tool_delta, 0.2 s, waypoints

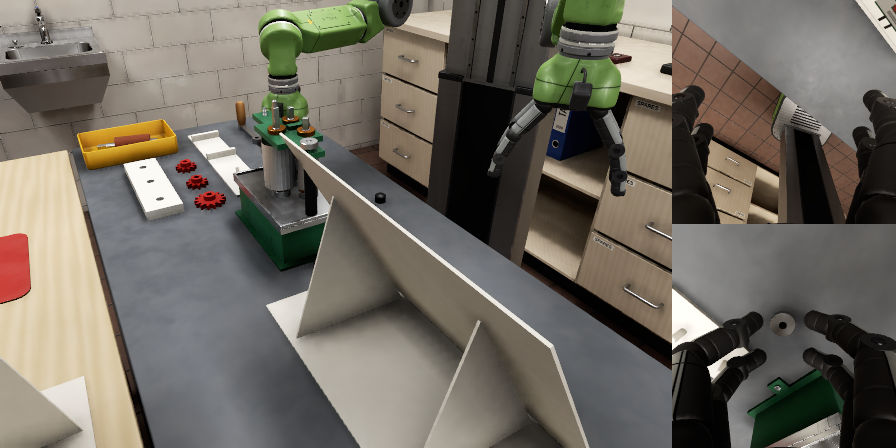R -106 445 998, 0 100 1, 98 0 -19, 33, tips 19 -24 147, 18 25 147, -18 25 147, -18 -25 147. L 284 286 597, 0 100 0, -93 0 37, 126, tips 18 74 147, 18 -74 147, -18 -74 147, -18 74 147. Base. Camera 1345, 0 52 85, 100 1 0

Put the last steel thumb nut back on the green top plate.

R500500509500500500490t500506500i500494500m500495500r500506500 L500500500
